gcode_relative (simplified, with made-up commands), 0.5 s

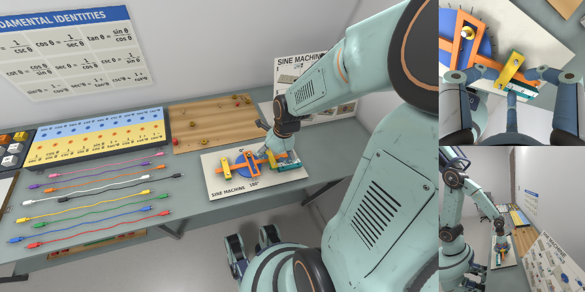R 320 -83 63, 0 -9 -100, 0 -100 9, 45, tips 0 -31 133, 26 15 133, -26 15 133. Base. Camera 45 193 635, 53 -13 -84, -24 -97 0

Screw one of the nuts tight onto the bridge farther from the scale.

G91 G1 X0.3 Y-0.1 Z27.7 A0.0 B0.0 C0.0 S44.9
